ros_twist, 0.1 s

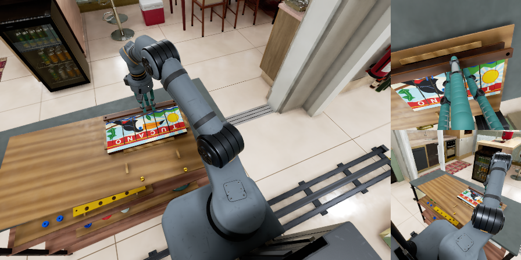R 672 115 67, 0 1 -100, 43 -91 0, 37. Base. Camera 6 140 766, 52 -22 -82, -39 -92 0

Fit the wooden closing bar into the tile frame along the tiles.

twist: {linear: {x: 0.000, y: 0.000, z: 0.000}, angular: {x: 0.00, y: 0.00, z: 0.00}}
gripper: {position: 0.028}
cmd_vel: {linear: {x: 0.000, y: 0.000}, angular: {z: 0.00}}
